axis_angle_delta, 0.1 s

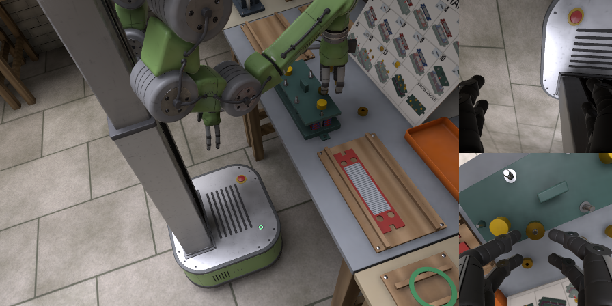R 413 -104 903, 0 0 -100, 39 92 0, 34, tips 19 -25 146, 18 25 147, -18 25 146, -18 -25 146. L 66 215 525, -24 12 -96, -2 -99 -12, 126, tips 18 74 147, 18 -74 147, -18 -74 147, -18 74 147. Base. Camera 21 -769 1601, 7 62 -78, 94 -30 -15

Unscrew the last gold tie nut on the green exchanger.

right position: 0.0 0.0 -1.9; rotation: -0.17 -0.98 0.13 0.2; gripper: 3.4; thumb: 0.0 0.0 0.1; index: 0.0 0.1 0.0; middle: 0.0 0.0 0.0; ring: 0.0 0.0 0.0
left position: 0.0 0.0 0.0; rotation: 0.11 0.89 0.45 0.1
base: 0.0 0.0 0.0
